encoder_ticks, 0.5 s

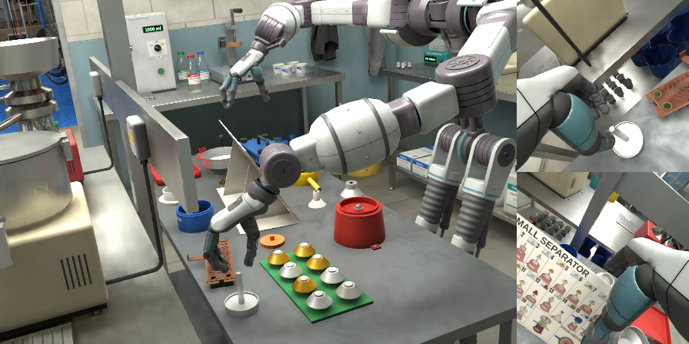R joints 108 73 -98 125 -121 66 -121, 618 -315 344, 0 0 -100, 100 0 0, 119, tips 21 -14 152, 30 130 154, 6 130 155. L joints 87 37 -89 53 84 -39 2, 938 337 130, 0 0 -100, -96 27 0, 35, tips 22 -30 154, 33 -86 154, 9 -86 154. Torso joints 543. Base. Camera 1266 1349 716, -35 -88 -34, -91 40 -9
3280,2879,938,3465,670,2795,673,119,21,-14,152,30,130,154,6,130,155,3036,2473,1035,2653,3001,1610,2066,35,22,-30,154,33,-86,154,9,-86,154,543,0,0,2048

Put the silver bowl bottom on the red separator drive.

3281,2879,938,3466,670,2795,673,119,21,-14,152,30,130,154,6,130,155,3004,2449,1034,2607,3017,1645,2036,36,22,-30,154,33,-86,154,9,-86,154,543,0,0,2048
